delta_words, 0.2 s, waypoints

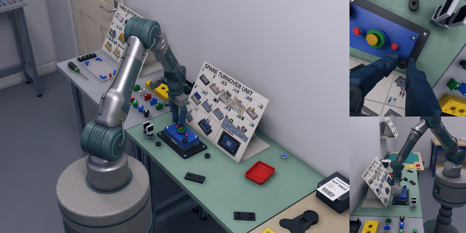R -22 1291 1780, 0 100 -1, -66 1 75, 23. Base. Camera 2218, -1 58 81, 100 2 0

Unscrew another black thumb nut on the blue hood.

R left 3 up 1 near 5 ccw 29 tipleft 1 close 23 B500500500
